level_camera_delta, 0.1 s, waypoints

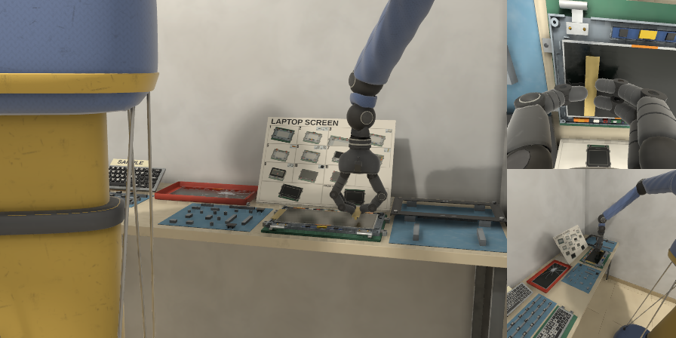R 286 411 1600, -1 100 0, -96 -1 27, 10, tips 0 -18 158, 15 15 160, -15 15 160. Base. Camera 442, 0 18 98, 100 0 0

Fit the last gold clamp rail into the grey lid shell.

R547502489500500500490t500501499i500498499m500500499 B500500500
